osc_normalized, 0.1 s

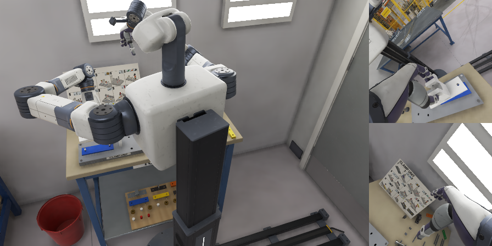R 592 -73 461, 0 0 -100, 100 0 0, 96, tips 15 -12 123, 21 106 124, 4 106 125, -13 107 122, -28 104 102. L 479 193 211, 0 1 -100, 98 -18 0, 38, tips 15 -18 124, 24 -71 125, 6 -72 126, -10 -43 56, -22 -42 51. Base. Camera -586 381 1015, 64 -43 -63, -54 -84 2

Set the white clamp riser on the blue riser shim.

[0.000, 0.000, 0.000, 0.000, 0.000, 0.000, -1.00, 0.000, 0.000, 0.000, 0.000, 0.000, 0.000, 0.000, 0.000, 0.000, 0.000, 0.000, 0.000, 0.000, 0.000, 0.000, -0.004, 0.007, -0.075, 0.000, 0.002, -0.025, 0.51, 0.000, 0.000, 0.000, 0.000, 0.000, 0.000, 0.000, 0.000, 0.000, 0.000, 0.000, 0.000, 0.000, 0.000, 0.000, 0.000, 0.000, 0.000]
